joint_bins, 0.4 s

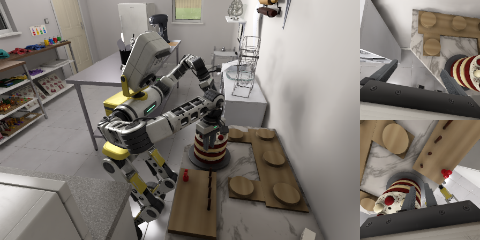R joints 116 30 -94 87 112 -100 -92, 457 -121 165, 0 0 -100, -50 -87 0, 22. L joints 151 68 -115 130 -80 88 64, 374 261 198, 50 4 -87, 9 -100 0, 110. Torso joints 310. Base. Camera 602 -732 676, -35 77 -53, 91 41 0

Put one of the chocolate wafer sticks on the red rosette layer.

109 141 122 129 110 141 112 52 128 128 128 128 128 128 128 255 128 128 128 128
